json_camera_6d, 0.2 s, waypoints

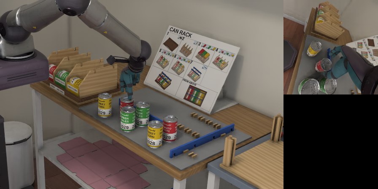R -56 -7 1840, -4 92 39, -27 -39 88, 64, tips 15 7 125, 24 86 125, 6 86 126, -10 41 66, -21 39 60. Base. Camera 1662, 4 -92 -39
{"arm": {"position": [-0.056, -0.007, 1.840], "rotation": [-0.961, 0.075, -0.266, -0.274, -0.389, 0.879], "gripper": 0.064, "thumb": [0.015, 0.007, 0.125], "index": [0.024, 0.086, 0.125], "middle": [0.006, 0.086, 0.126], "ring": [-0.010, 0.041, 0.066], "little": [-0.021, 0.039, 0.060]}, "base": [0.000, 0.000, 0.000]}

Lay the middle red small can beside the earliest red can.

{"arm": {"position": [-0.057, 0.004, 1.847], "rotation": [-0.961, 0.075, -0.266, -0.274, -0.389, 0.880], "gripper": 0.064, "thumb": [0.015, 0.007, 0.125], "index": [0.024, 0.086, 0.125], "middle": [0.007, 0.087, 0.126], "ring": [-0.010, 0.040, 0.066], "little": [-0.021, 0.039, 0.059]}, "base": [0.000, 0.000, 0.000]}
